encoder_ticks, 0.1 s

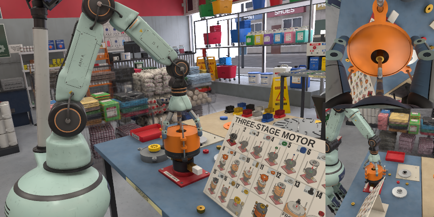R joints 13 10 119 3 44 -14, 375 -87 988, -1 0 -100, 100 -1 -1, 142, tips 0 -80 146, 69 40 146, -67 39 146. Torso joints 273. Base. Camera -186 -898 1327, 50 83 -24, 85 -53 -8
2195,2156,3406,2080,2545,1884,142,0,-80,146,69,40,146,-67,39,146,273,0,0,2048

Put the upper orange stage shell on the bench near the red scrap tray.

2195,2156,3406,2080,2546,1884,127,0,-74,149,59,34,150,-57,33,149,273,0,0,2048
